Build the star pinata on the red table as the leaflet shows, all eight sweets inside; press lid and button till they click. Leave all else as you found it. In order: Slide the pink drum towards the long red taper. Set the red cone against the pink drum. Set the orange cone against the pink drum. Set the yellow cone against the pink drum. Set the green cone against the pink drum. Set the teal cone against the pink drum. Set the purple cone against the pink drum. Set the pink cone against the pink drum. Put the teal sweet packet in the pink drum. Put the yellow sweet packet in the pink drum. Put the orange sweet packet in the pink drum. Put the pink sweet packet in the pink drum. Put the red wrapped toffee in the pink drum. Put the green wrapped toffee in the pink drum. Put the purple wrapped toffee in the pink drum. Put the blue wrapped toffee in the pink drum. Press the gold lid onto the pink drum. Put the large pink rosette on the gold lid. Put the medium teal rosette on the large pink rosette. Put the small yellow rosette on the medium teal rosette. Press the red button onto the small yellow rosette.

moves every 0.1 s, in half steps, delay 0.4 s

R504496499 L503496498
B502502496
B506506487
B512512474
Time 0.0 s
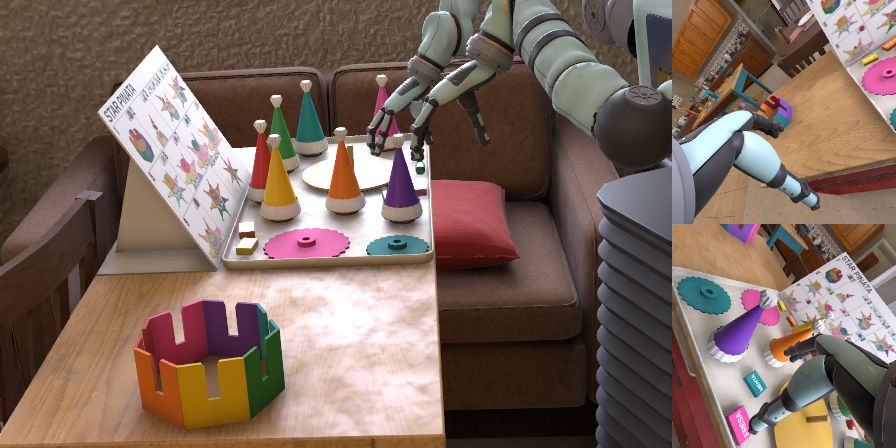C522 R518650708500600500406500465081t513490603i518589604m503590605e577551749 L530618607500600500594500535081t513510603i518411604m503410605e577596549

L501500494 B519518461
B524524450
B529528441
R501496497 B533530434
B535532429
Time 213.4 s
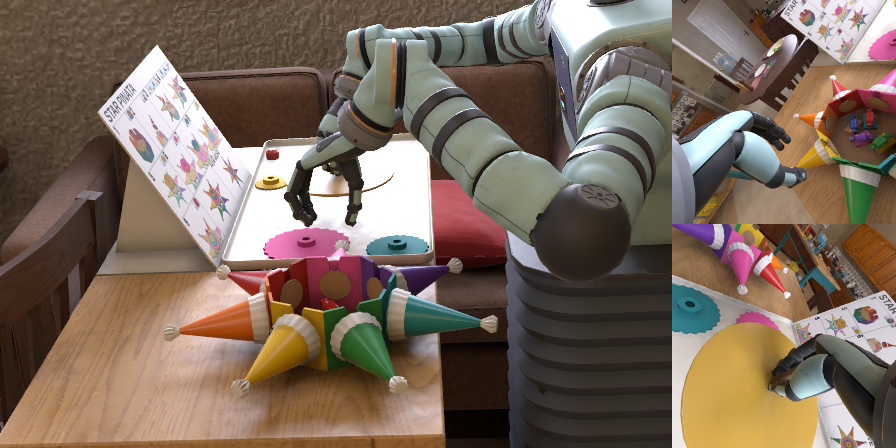C522 R490652689500600501426501433004t513531605i518547605m504547606e563618750 L489621558500600500595500469037t513485605i518436605m503436605e550603493

R500482391499498498500e421512428
R500482391500496500500e424508421
R501482390498496501500e430504417
R501484392e438500414
R501484392498498501500e443498408
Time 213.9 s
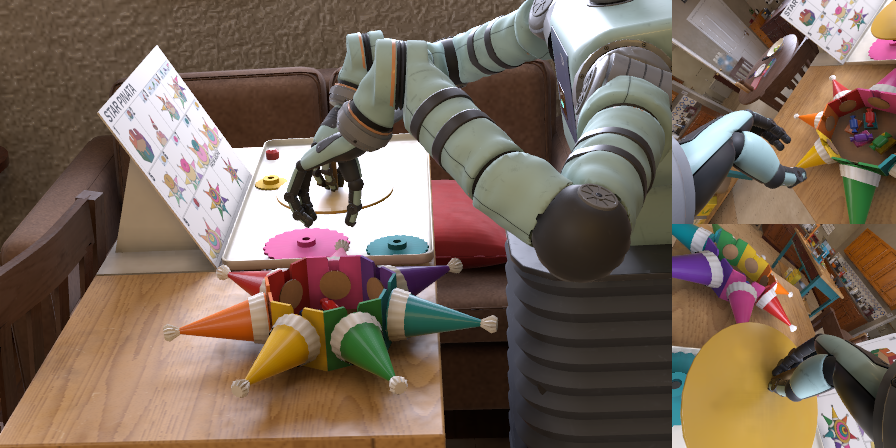C522 R489648659500600501427501431004t514531605i518548605m504547606e541624736 L489621558500600500595500469037t513485605i518436605m503436605e550603493

R503486391498496501500e453496404
R503488391e461494401
R500488391498498501500e468492398
R500492391
R498496395t500509497i499494498m500495498
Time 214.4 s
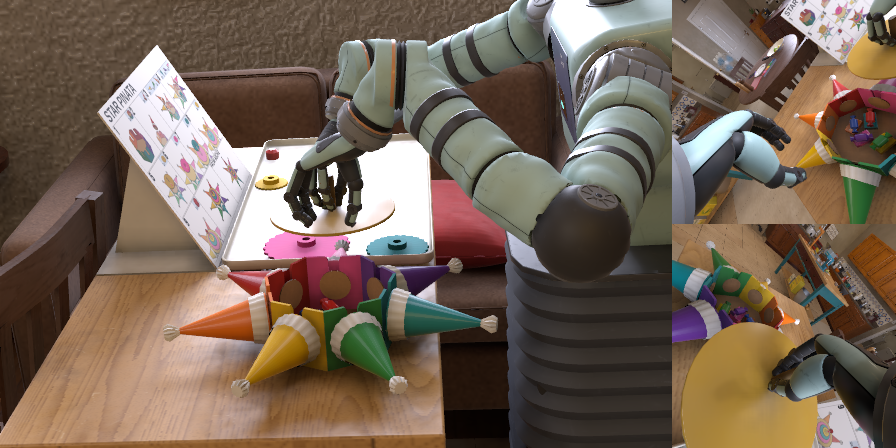C522 R488644628500600501429501429004t514531605i518548605m504547606e522624712 L489621558500600500595500469037t513485605i518436605m503436605e550602493

R498502402
R499512428
R499518457
R499512481
hold
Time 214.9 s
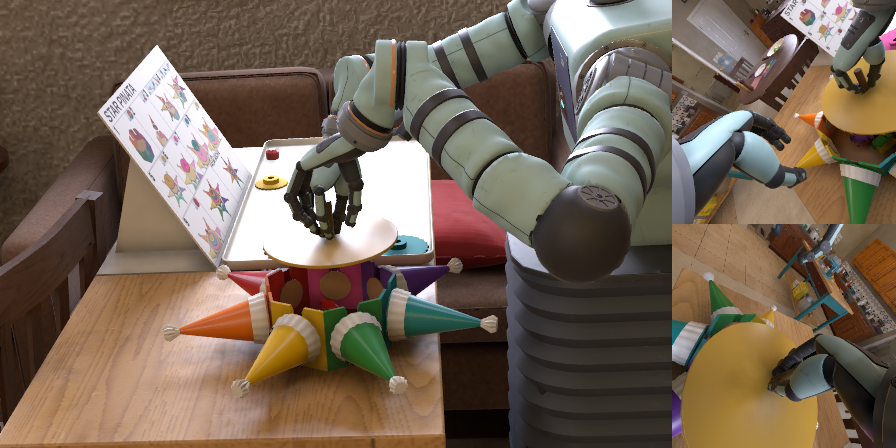C522 R487642598501600501431501428004t514531605i518548605m504547606e513620684 L489621558500600500595500469037t513485605i518436605m503436605e550602493

Rt499508498i500495498m500496499
Rt499507498i500496498
hold
R503498501500498500500m500497498
R502500503501498502500
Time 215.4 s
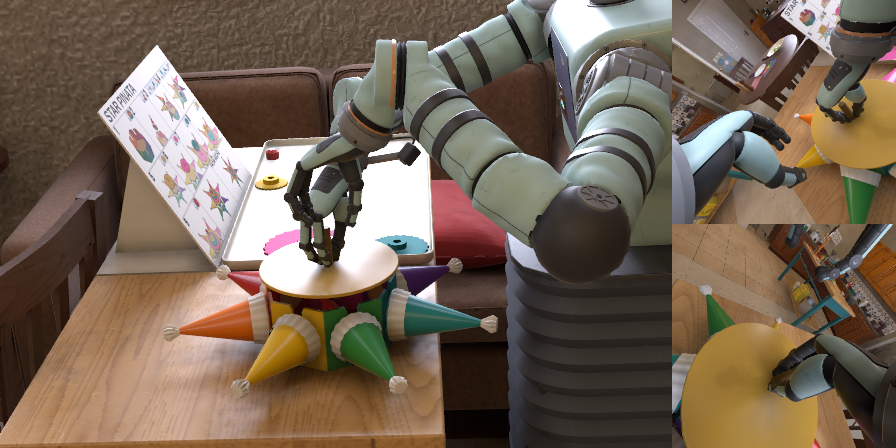C522 R487646586500600501431501428004t513531605i518547605m503547606e514620674 L489621558500600500595500469037t513485605i518436605m503436605e550602493

R501506504502500503500
R501512504502500503500
R502514503
R503514501
R503514501
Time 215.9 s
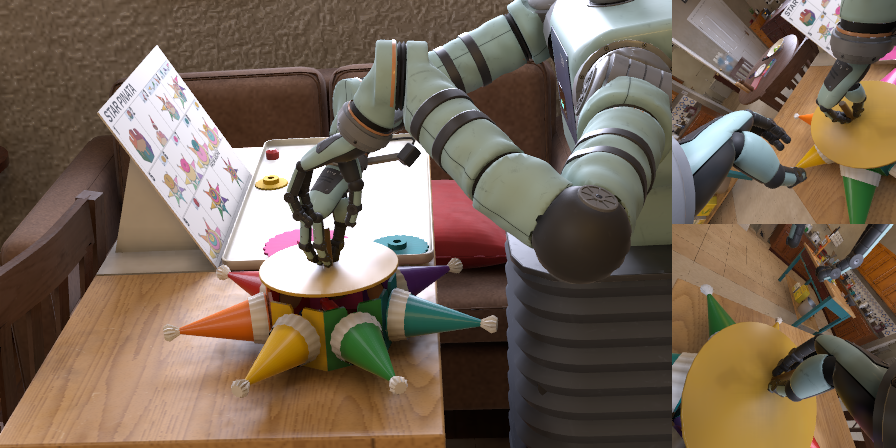C522 R487646586500600501431500427004t513530605i518547605m503547606e514621674 L489621558500600500595500469037t513485605i518436605m503436605e550602493

R502516503
R502518503
R502520503t500508498m501496498
R501520502t501509498
Rt501509497i499495498
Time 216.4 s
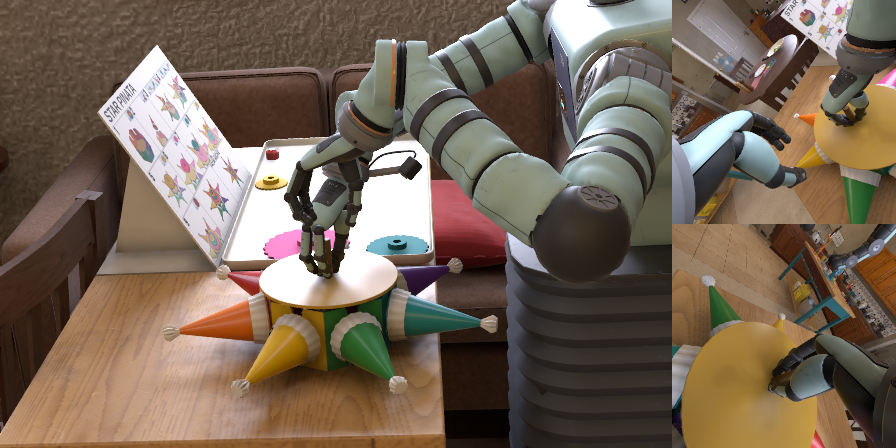C522 R487651586498600502431500427004t513530605i518547605m503547606e515623674 L489621558500600500595500469037t513485605i518436605m503436605e550602493

hold
Rt501509497
hold
hold
R503508501t500505499i500497500m500497500
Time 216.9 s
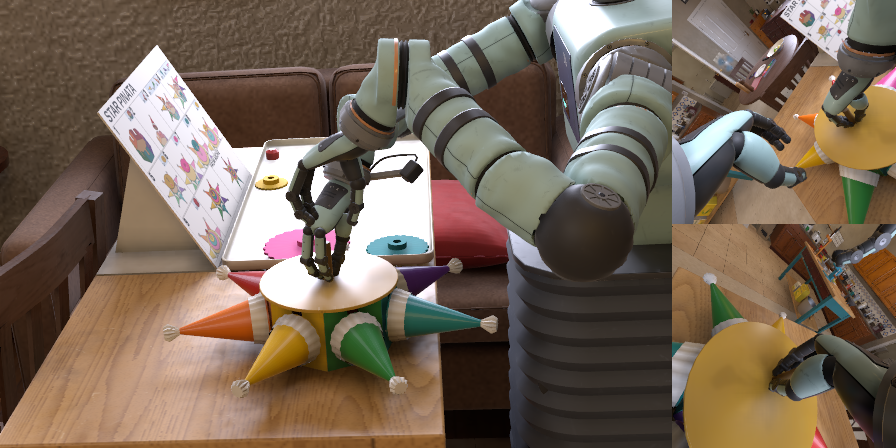C522 R487651586498600502431500427004t513532605i518548605m503548606e515623674 L490621558500600500595500469037t513485605i518436605m503436605e550603493

R503498501t500499500i500499500m500499500
R504496499i500501500m500501500
R506496501t500499500i500502500m500503500
Rt500498500i500503500m500504500
R504492502t500497500i500504500m500503500
R502466503t500491500i500509500m500510500
R501438504t500487500i500514500m501515499
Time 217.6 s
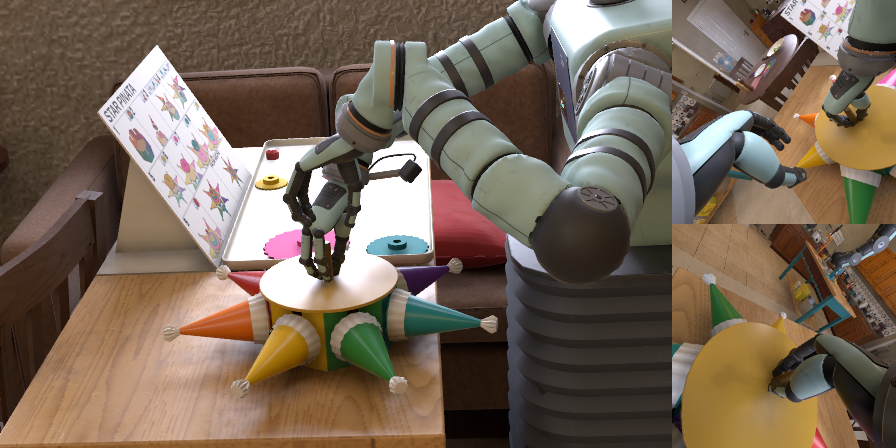C522 R487651586499600502431501427006t512529605i518548605m503547606e515623674 L489621558500600500595500469037t513485605i518436605m503436605e550603493

R500424510t500484500i500518500m501516499
R497424524t500487500m500512500e480450514
R492458555i500507500
R488498584
R487522597500498500500
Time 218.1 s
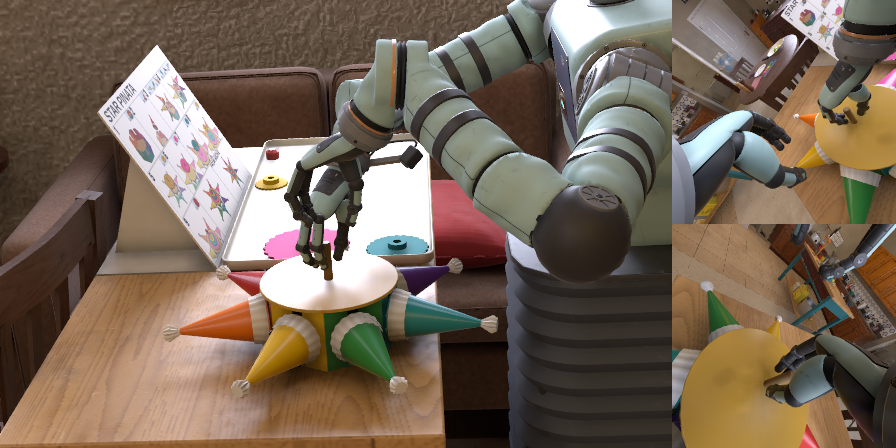C522 R487645586498600502431500427024t512522605i518557605m503559606e513620674 L489621558500600500595500469037t513485605i518436605m503436605e550602493

R485528598500496500500
R487530597501492497500
R488532596501488497500
R491530596501486497500
R491530596501486497500e544526577
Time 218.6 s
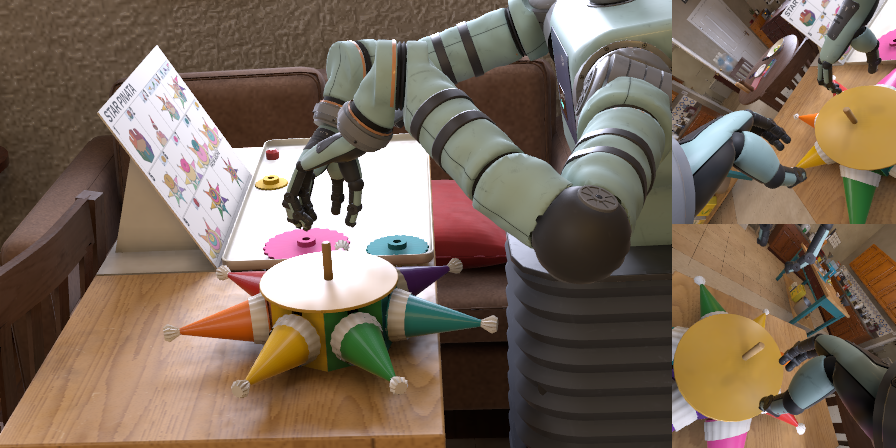C522 R484637602498600501432499427049t512509605i518570605m503570605e512617689 L489621558500600500595500469037t513485605i518436605m503436605e550602493

R489530597499486498500e546524570
R489528597499486498500e548516566
R491528596502486499500e547510560
R491528596502486499500
R489530593
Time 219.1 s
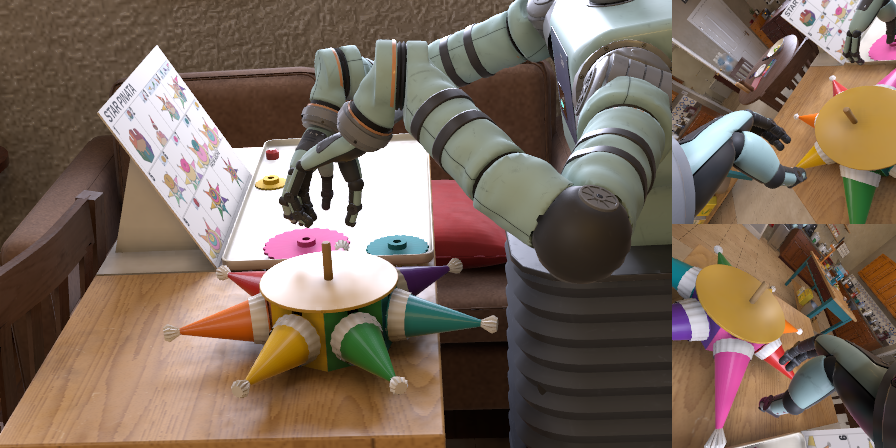C522 R481646628499600501440500420049t512509605i518570605m503570605e522624712 L489621558500600500595500469037t513485605i518436605m503436605e550603493

R488530581500496500500
R493534553
R497532527
R500520510
hold
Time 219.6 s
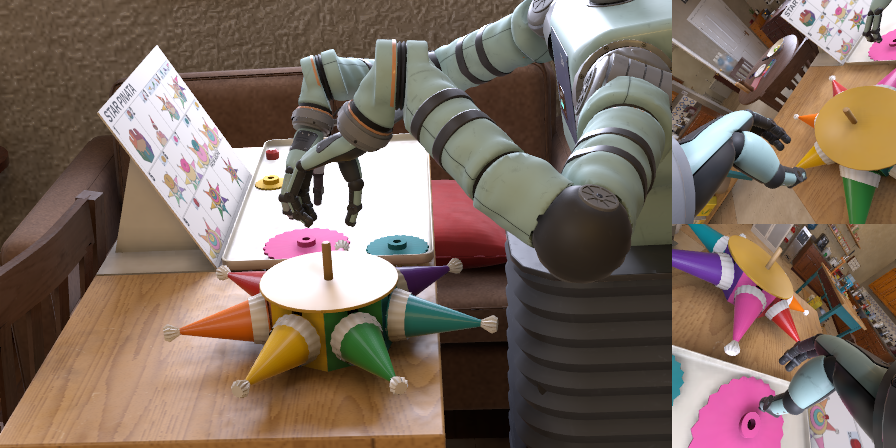C522 R477655655500600500450500414049t512509605i518570605m503570605e535627729 L489621558500600500595500469037t513485605i518436605m503436605e550603493

hold
hold
R500524500t500505500i500495500m500495500
R500548500
R501544502t500505500i500495500m500495500
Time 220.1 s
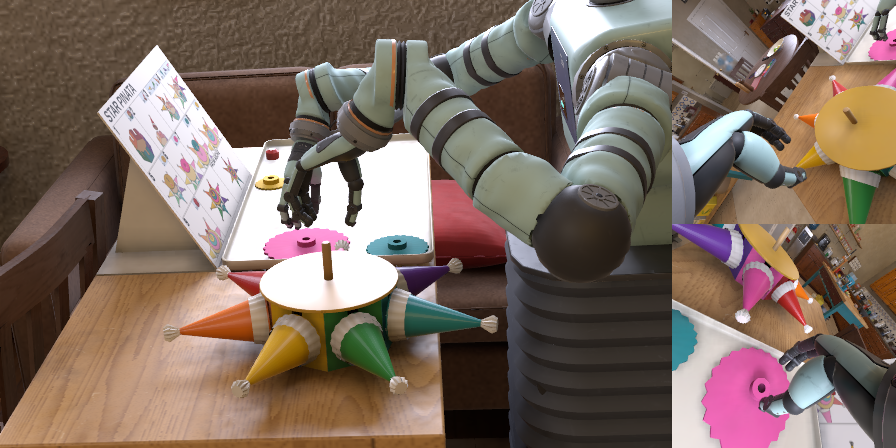C522 R476662662500600500451500413049t512509605i518570605m503570605e540629731 L489621558500600500595500469037t513485605i518436605m503436605e550603493

R503528501500500500500t500505500i500495500m500494500
R502512499i500495500m500494500
R503502501t500504500i500495500m500494500
Rt500505500i500495500m500494500
Rt500505500i500495500m500494500
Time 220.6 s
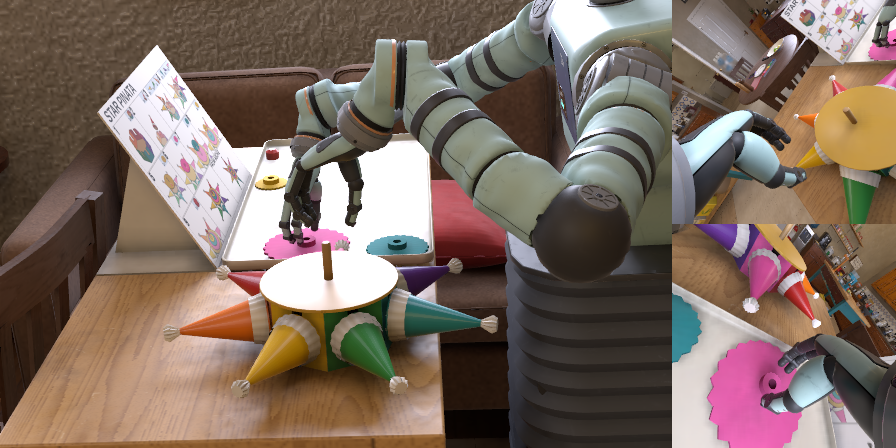C522 R476670662500600500451500413039t512513605i518565605m503565606e541634730 L489621558500600500595500469037t513485605i518436605m503436605e550603493

Rt500505500i500495500m500494500
Rt500501499i500495500m500499499
R501498502t500503499i500499500m500498499
Rt501508498i500498499m500497499
Rt501513498i500496499m500496499
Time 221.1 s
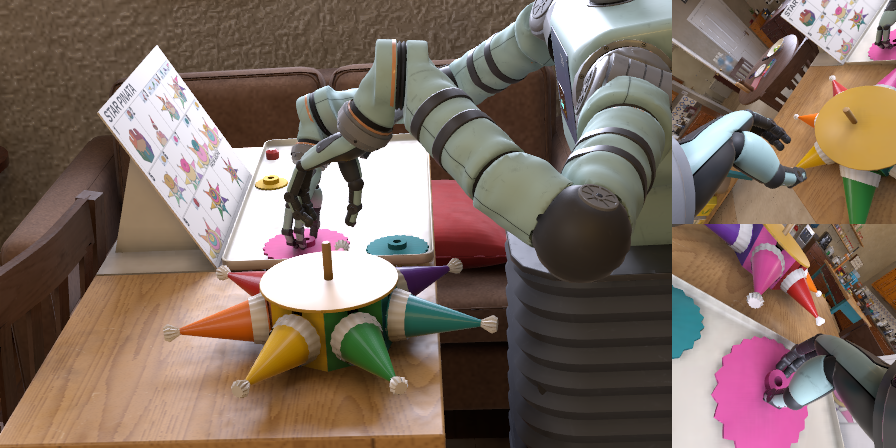C522 R476671662500600500451500413026t512519605i518558605m503557606e542634729 L489621558500600500595500469037t513485605i518436605m503436605e550603493

Rt501514497i500494498m501495498
R502492499t501512497
R501464494i499493498e488490496
R499436484
R497422461
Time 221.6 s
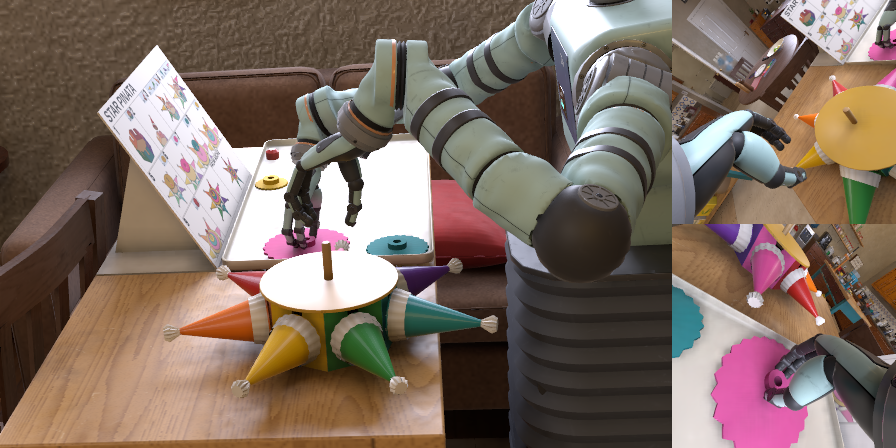C522 R476671662500600500451500413023t513521605i518556605m503556606e542634729 L489621558500600500595500469037t513485605i518436605m503436605e550603493

R496420437
R497426422500502500500
R503434413
R508440409499504498500
R509446408e450476435
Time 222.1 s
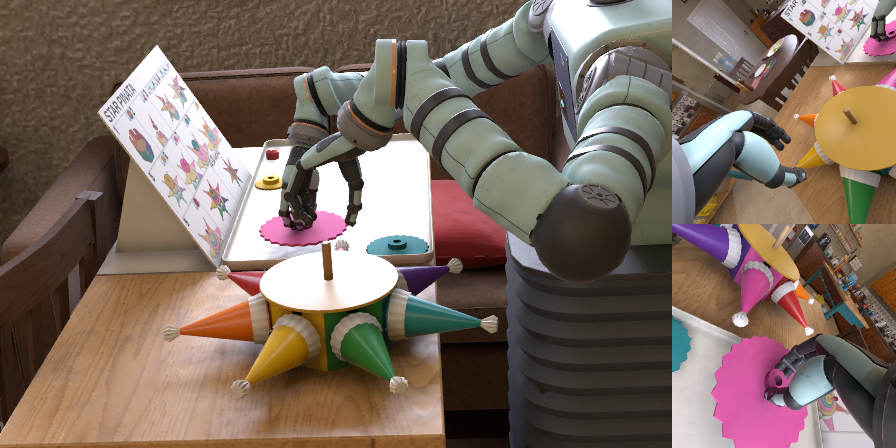C522 R475660658500600500451500413023t513521604i517556605m504556605e537629728 L489621558500600500595500469037t513485605i518436605m503436605e550603493

R513450406498502501500e454478430
R517454405498504501500e457474428
R520458403e462472424
R522462402498502501500e467472421
R527468401498502501500e472474417
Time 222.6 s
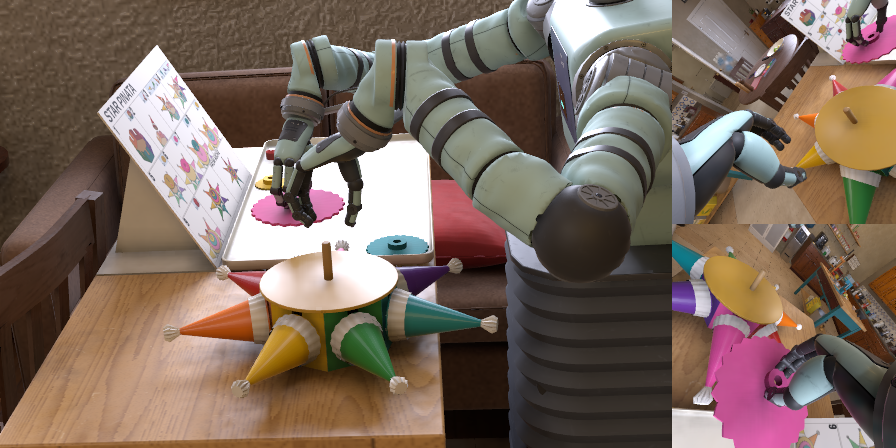C522 R475643634501600501449501414023t513521604i517556605m504556605e521620715 L489621558500600500595500469037t513485605i518436605m503436605e550602493

R529474402500504500500e480478414
R530482403
R529494409498502501500
R523510435
R517520464
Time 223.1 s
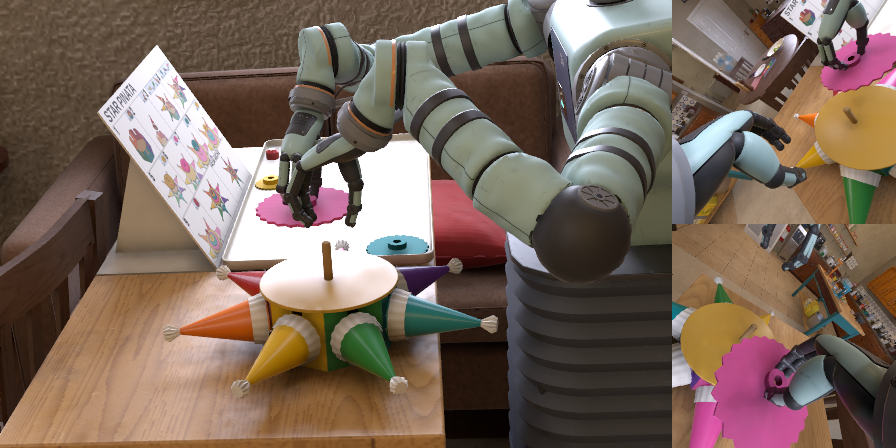C522 R480633607501600501446501416023t513521604i517556605m504556605e511612693 L489621558500600500595500469037t513485605i518436605m503436605e550603493

R508516487498500501500
hold
hold
hold
hold
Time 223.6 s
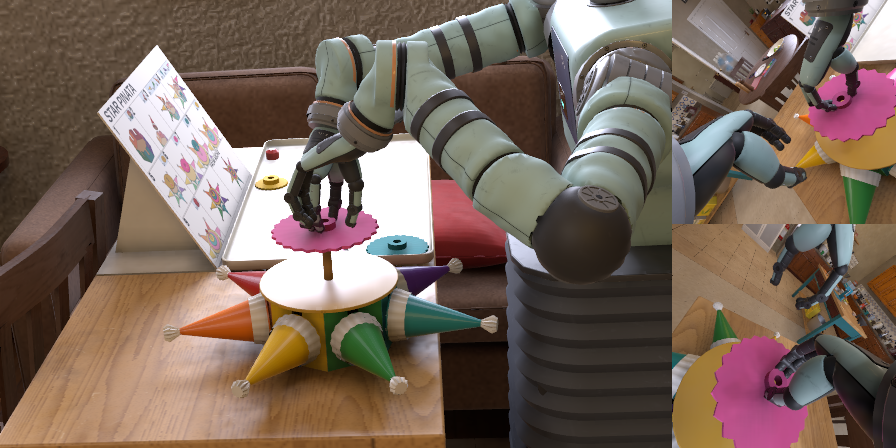C522 R487635585501600501445501417023t513521604i517556605m504556605e510611675 L489621558500600500595500469037t513485605i518436605m503436605e550602493

hold
R502496503
hold
R502496503
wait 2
R501502504
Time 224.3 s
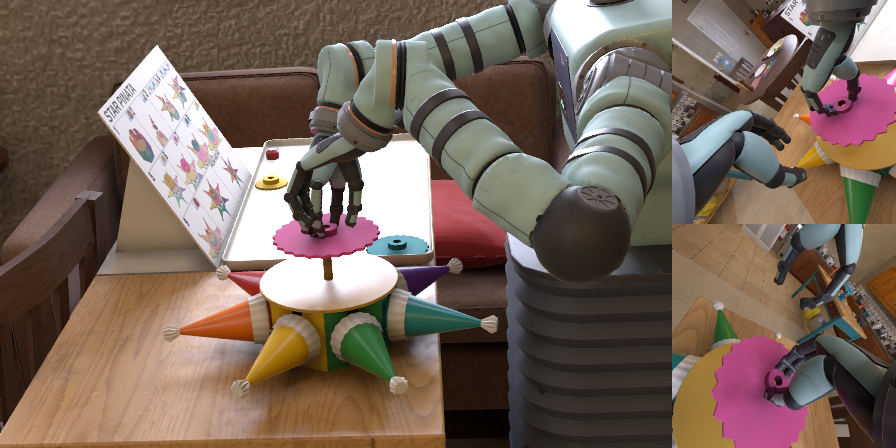C522 R487635586501600500445501417023t513521604i517556605m504556605e510611675 L489621558500600500595500469037t513485605i518436605m503436605e550602493

R501508504498500501500
R501510504
R502510503
R501514502
R503518501
R504526502t500511498i500493498m500495499
R502534503
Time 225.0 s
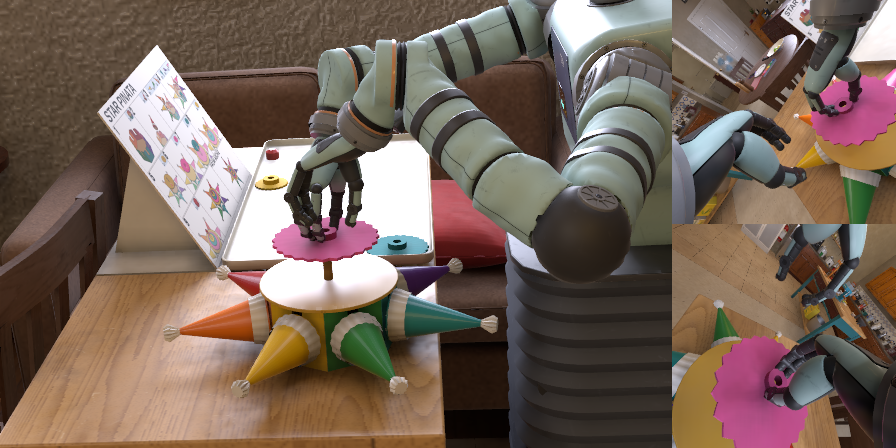C522 R486637586500600500445500417023t513521604i517556605m504556605e510612676 L489621558500600500595500469037t513485605i518436605m503436605e550602493

R501538502
R501538502
R502526503
R504512502
hold
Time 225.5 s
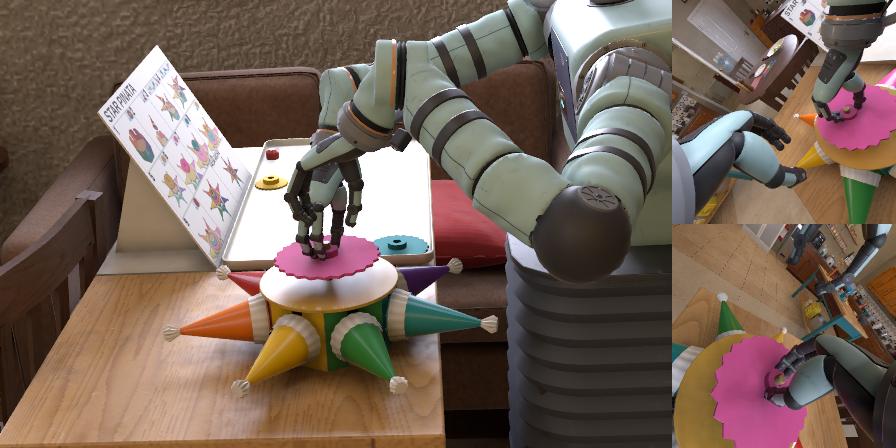C522 R486644586500600500445500417023t513521605i518556605m504556606e512617677 L489621558500600500595500469037t513485605i518436605m503436605e550602493

hold
R502496503t500509498i500495499m500497499
Rt500503500i500498500m500499500
Rt500499500i500501500m500501500
R504496502t500499500i500501500m500501500
Rt500498500i500502500m500502500
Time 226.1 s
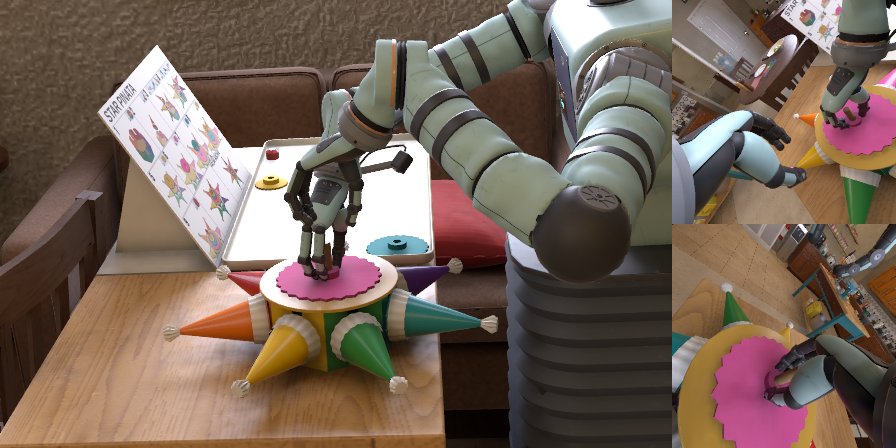C522 R486650586500600500445500417023t513520605i518556605m503556606e513620677 L489621558500600500595500469037t513485605i518436605m503436605e550602493

R502490503t500498500i500502500m500502500
R502462503t500495500i500505500m500507500
R503432505t500490500i500511500m500512500
R510420518
R518426536m500507499
R530462564500494500500
R540500589500486500500e511524582
R542522600502482499500i500501500e523540593
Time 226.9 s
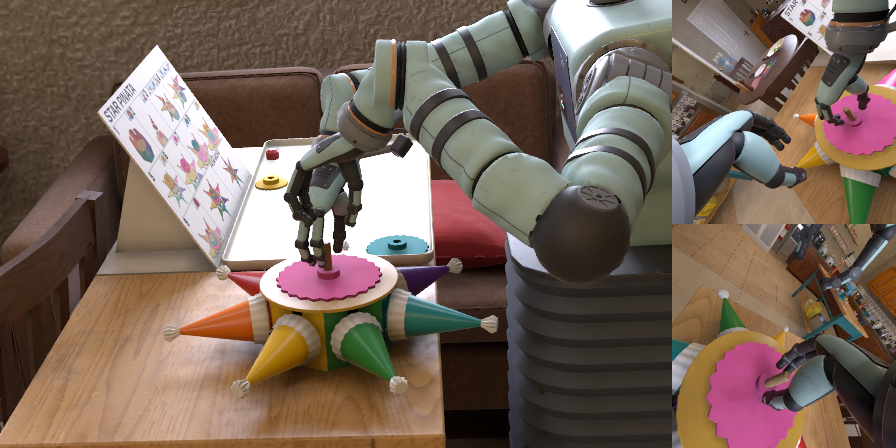C522 R487643587500600500445500417037t512514605i518563605m503564606e511616677 L489621558500600500595500469037t513485605i518436605m503436605e550602493

R541530601502480499500
R540534596502478499500
R539538595501478497500
R538538598501478497500
R538540598502478499500e566530588
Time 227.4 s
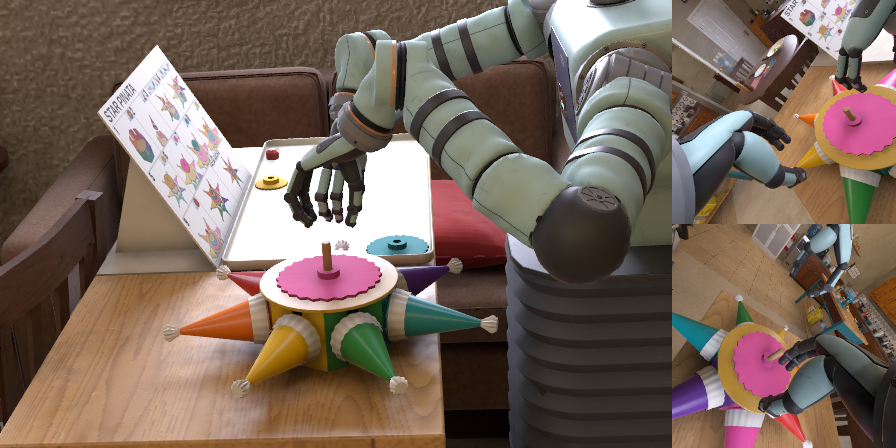C522 R494636605499600499452499412050t512508605i518570605m503571605e513616695 L489621558500600500595500469037t513485605i518436605m503436605e550603493

R536540597502480499500e574526582
R534540595502480499500e579516579
R533542594502482499500e582510572
R529546587502486499500e579508562
R519546562e562510540
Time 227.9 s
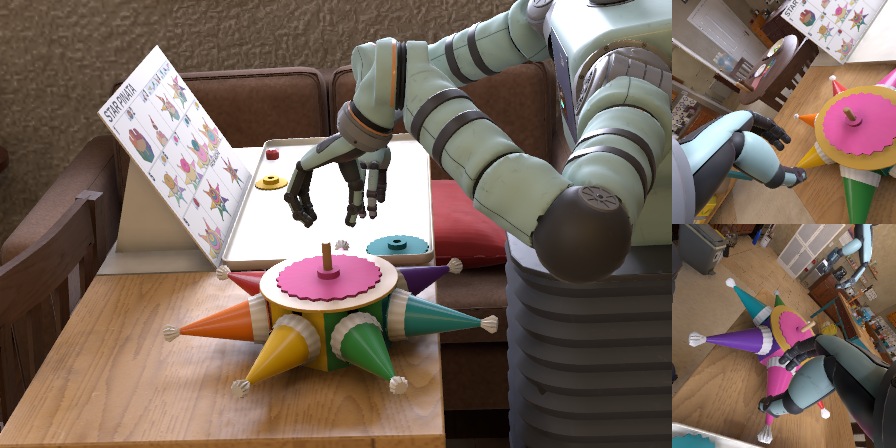C522 R505646631499600499470499405050t512508605i518570605m503571605e527625721 L489621558500600500595500469037t513485605i518436605m503436605e550603493

R510540532e539514517
R505524514e518510502
R502506503502500499500
hold
hold
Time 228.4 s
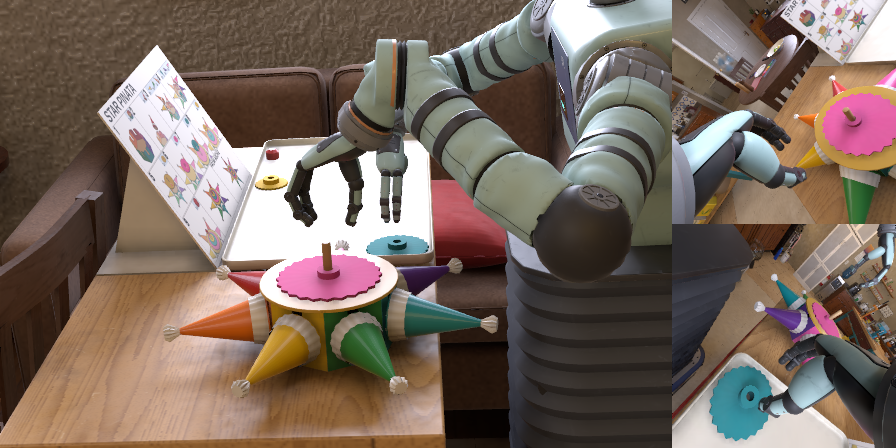C522 R512658653499600499483499401050t512508605i518570605m503571605e548629739 L489621558500600500595500469037t513485605i518436605m503436605e550603493

hold
hold
R502524499t500504500i500495500m500495500
R502550499
R502546499i500495500m500495500
R503530501t500504500i500495500m500495500
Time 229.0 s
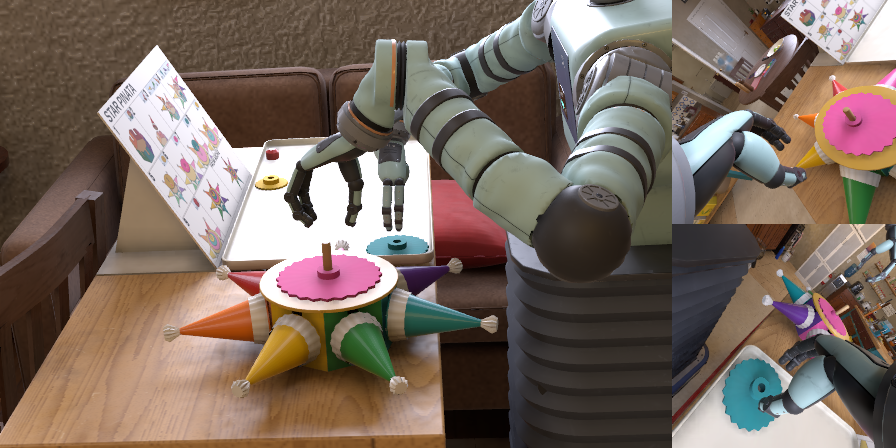C522 R512661655500600500484500401050t512508605i518570605m503571605e551630739 L489621558500600500595500469037t513485605i518436605m503436605e550603493

R501514502t500504500i500495500m500495500
Rt500504500i500495500m500495500
Rt500504500i500495500m500495500
Rt500505500i500495500m500495500
R503498501t500506500i500494500m500495500
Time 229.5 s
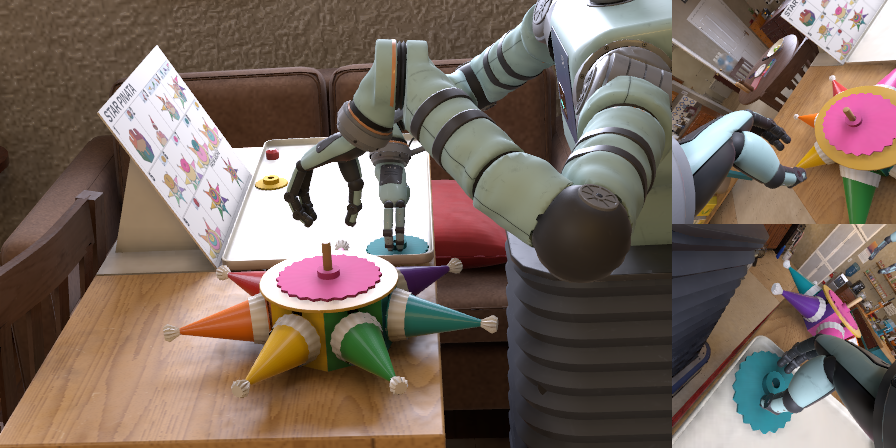C522 R512671654500600500484500401040t513512605i518564605m503565605e554635737 L489621558500600500595500469037t513485605i518436605m503436605e550603493

Rt500506500i500494500m500495500
Rt500506500i500499500m500499500
Rt500502500i499498500
Rt500506498i499496498m500498499
Rt501510497i499492498m500496499
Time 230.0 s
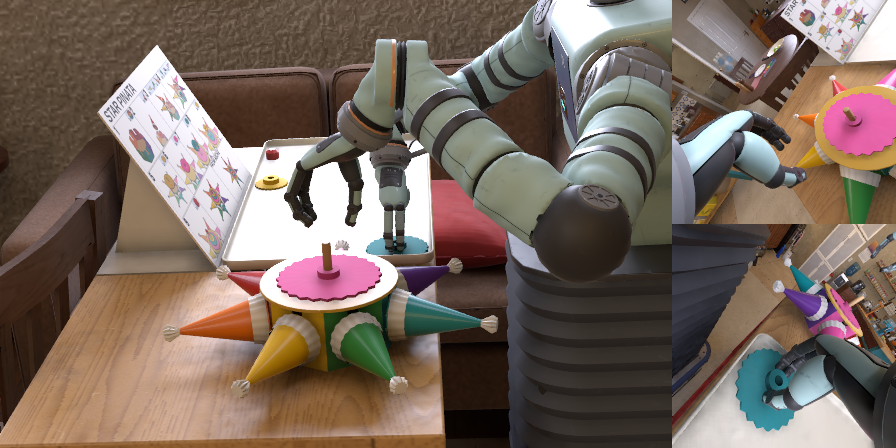C522 R512671654500600500484500401028t513517605i518557606m503557605e554635737 L489621558500600500595500469037t513485605i518436605m503436605e550603493

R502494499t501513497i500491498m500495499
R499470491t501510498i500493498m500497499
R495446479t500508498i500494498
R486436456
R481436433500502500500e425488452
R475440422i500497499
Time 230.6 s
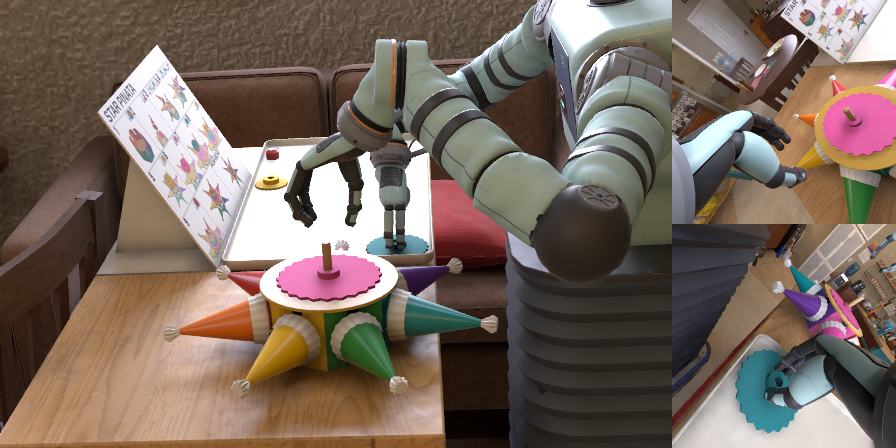C522 R512670654500600500483500401022t513520605i518554606m503555605e554635737 L489621558500600500595500469037t513485605i518436605m503436605e550603493

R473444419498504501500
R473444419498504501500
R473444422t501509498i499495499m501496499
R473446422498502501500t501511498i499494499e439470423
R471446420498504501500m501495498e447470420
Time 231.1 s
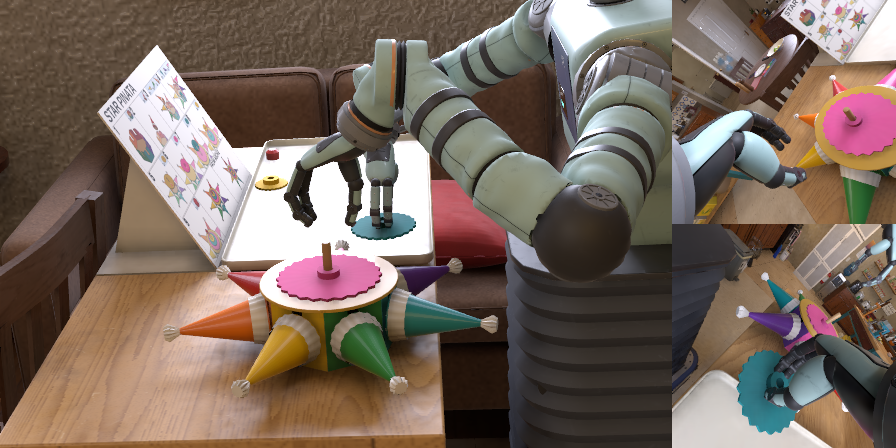C522 R507654638500600501482501402021t513521604i518553605m503556605e537630728 L489621558500600500595500469037t513485605i518436605m503436605e550603493

R470450418498504501500m500495498e453468418
R470452418498504501500e459466416
R469456417
R468462415498502501500
R470474414
